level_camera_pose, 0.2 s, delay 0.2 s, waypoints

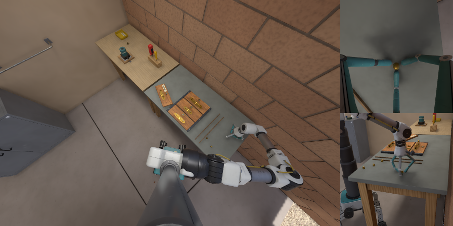R 594 1143 205, 1 100 0, -13 0 -99, 28, tips 0 -21 168, 18 10 168, -17 10 167. Base. Camera 1125, -1 93 36, 100 1 0
R649786301501600500487500401028t500500500i500500500m500500500 B500500500

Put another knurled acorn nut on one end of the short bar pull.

R649786301500600500486500401014t500508500i493496500m506497500
